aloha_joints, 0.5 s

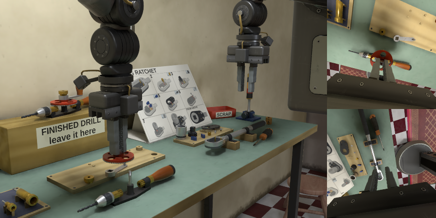R joints 118 42 -118 128 -71 10 83, 444 -285 889, 0 0 -100, -100 0 0, 22. L joints 105 22 -118 111 -64 4 1, 495 169 808, 0 0 -100, 8 -100 0, 11. Torso joints 634. Camera -28 627 1033, 64 -74 -20, -76 -65 0
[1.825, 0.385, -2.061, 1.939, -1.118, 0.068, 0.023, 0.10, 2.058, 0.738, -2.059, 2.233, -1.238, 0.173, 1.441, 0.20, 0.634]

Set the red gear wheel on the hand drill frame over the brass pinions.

[1.802, 0.370, -2.083, 2.029, -1.095, 0.002, 0.044, 0.00, 2.061, 0.738, -2.058, 2.235, -1.239, 0.175, 1.444, 0.20, 0.633]
